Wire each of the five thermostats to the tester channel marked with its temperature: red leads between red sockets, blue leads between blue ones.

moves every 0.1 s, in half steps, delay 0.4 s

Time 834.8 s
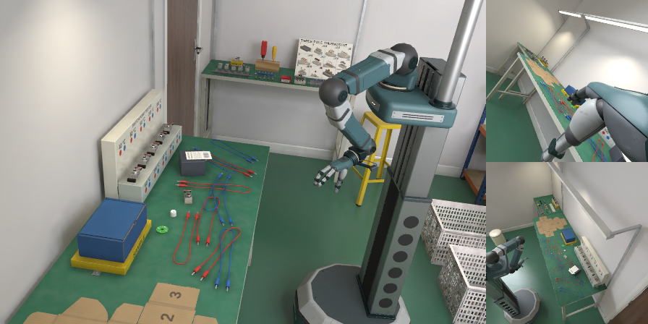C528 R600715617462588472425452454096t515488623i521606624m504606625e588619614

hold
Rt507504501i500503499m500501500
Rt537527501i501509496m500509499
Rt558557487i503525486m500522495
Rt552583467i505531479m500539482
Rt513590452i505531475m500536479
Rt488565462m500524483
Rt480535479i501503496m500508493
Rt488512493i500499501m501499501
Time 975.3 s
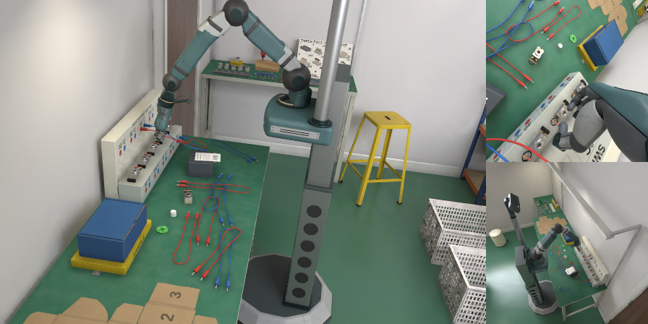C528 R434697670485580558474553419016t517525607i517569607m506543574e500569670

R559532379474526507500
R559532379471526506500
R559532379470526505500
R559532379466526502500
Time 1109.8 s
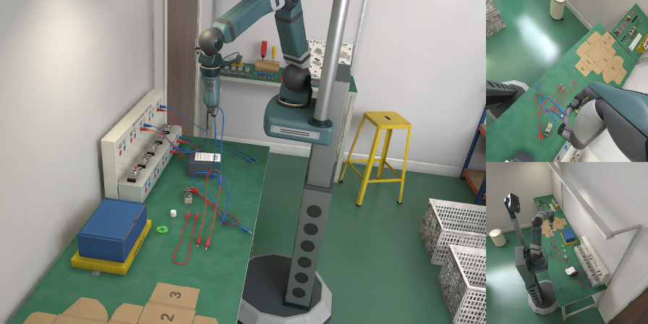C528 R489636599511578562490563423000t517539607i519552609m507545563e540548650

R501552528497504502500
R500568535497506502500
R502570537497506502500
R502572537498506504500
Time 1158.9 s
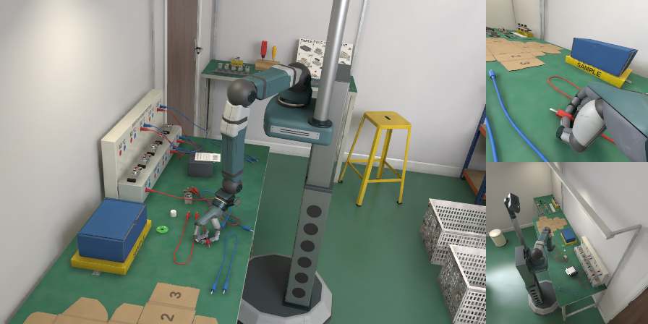C528 R489755569514586450404500472000t518535605i519557607m506543570e509624608

R500482500t502505498m500500497
hold
R500498500
Rm500501499
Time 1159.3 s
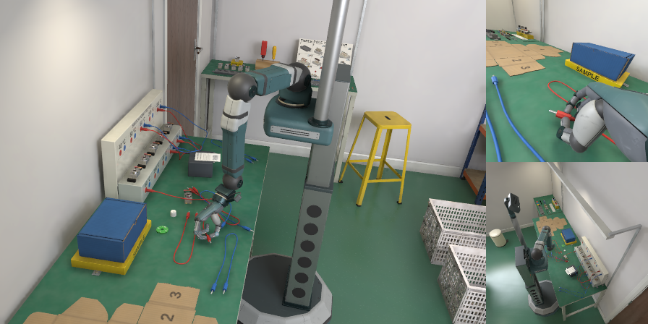C528 R489750570514586450404500472000t517535605i520557608m506543566e509619608

R500496500t502507497i501492496
R500480500t502511495i502489494
R501460502i502488493m500501499
R498442508501504497500t502513494i501487492
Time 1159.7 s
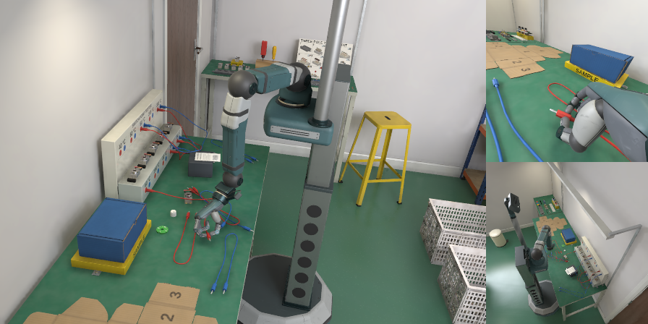C528 R489748570514586450404500472000t518535606i519557608m506543564e510617608

R495428515499508494500
R491410524497512492500
R491394531499514491500t502514493i503486492
R488380538500518488500t503517491i504484490
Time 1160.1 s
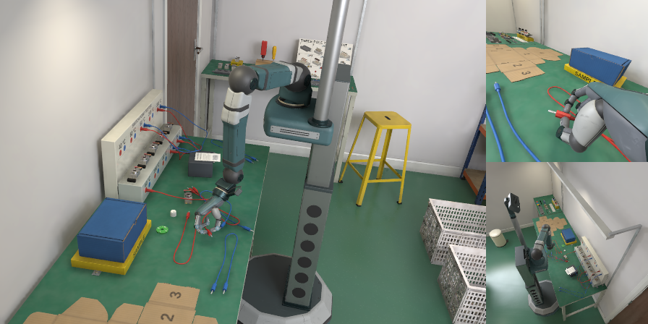C528 R489743570514586450404500473001t518535606i521556608m506545563e510613609

R488372541499520487500t503519489i504482487
R485368544498524485500t503522487i505479485
R485368547497526483500t504524484i506477482
R480370555497528483500t504526482i506476480
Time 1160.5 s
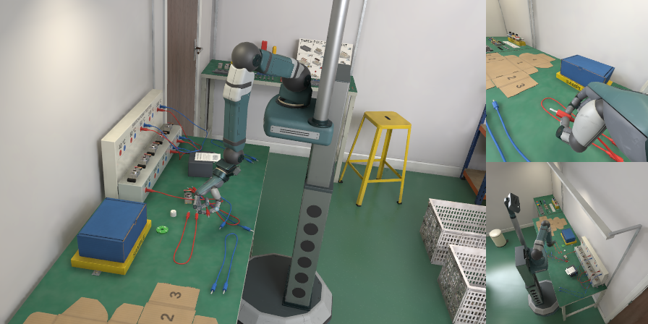C528 R487724575515584448402506481001t518535606i519556608m506545563e511595614

R479374560497530483500
R474378568495532484500
R473382573495536484500
R468386581497538483500
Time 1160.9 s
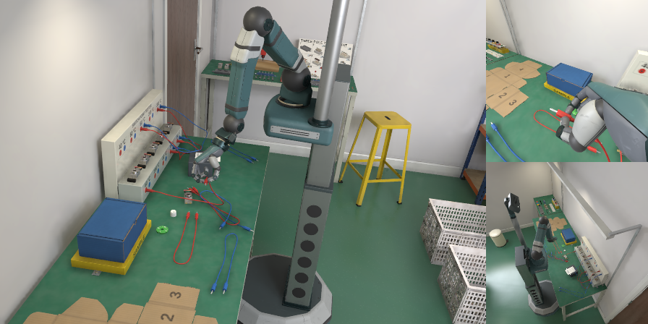C528 R484697584514581444401516498000t518535606i518556608m506545563e519569630

R466388585496540482500
R463392589494542483500
R461394590495544484500
R459398594495546484500
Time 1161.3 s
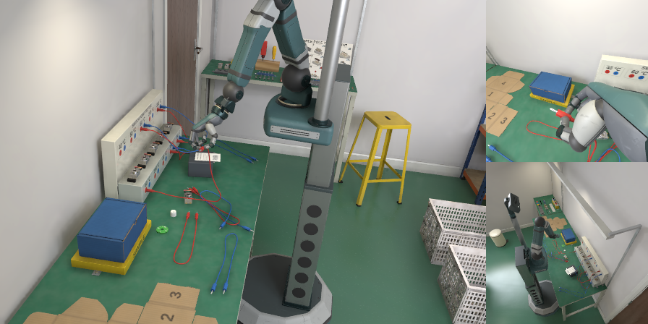C528 R479672598509578438406527520000t518536606i518557608m506545563e534550650

R456400596493548485500
R444414600493550485500
R433434605493552485500
R416464608493552485500
